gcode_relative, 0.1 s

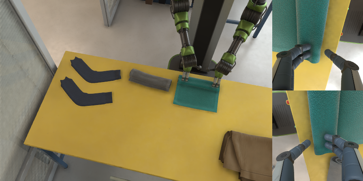R 374 -87 828, 14 0 -99, 99 0 14, 34, tips 0 -26 145, 12 25 147, -12 25 146. L 377 111 828, 14 0 -99, -99 0 -14, 34, tips 0 26 145, 12 -25 146, -12 -25 147. Base. Camera 1324 -147 2328, -45 -14 -88, -23 97 -3

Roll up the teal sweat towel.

T1 G91 G1 X-3.9 Y-0.3 Z0.3 A0.0 B0.0 C0.0 S34.6
T2 G91 G1 X-4.4 Y-0.2 Z0.0 A0.0 B0.0 C0.0 S34.7
T2 M100 (middle) 0.0 0.2 -1.2
